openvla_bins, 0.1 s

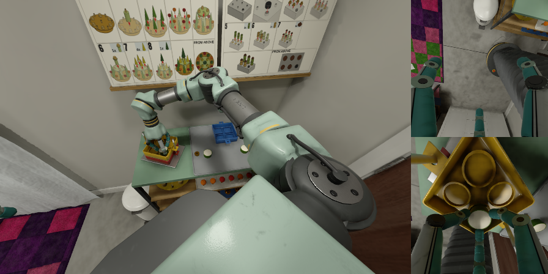R -211 56 676, 9 76 65, 100 -7 -6, 40, tips 0 -28 146, 24 14 146, -25 14 146. L -440 194 224, 0 67 75, 64 -57 51, 142, tips 0 82 147, 71 -41 147, -71 -41 147. Base. Head -39 48. Camera 633, 0 -67 -75

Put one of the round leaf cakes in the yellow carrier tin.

128 129 130 135 124 131 46 128 128 128 128 128 128 128 128 128 128 128 128 128 128 128 255 128 128 128 128 128 128 128 128 128 128 128 128 128 128
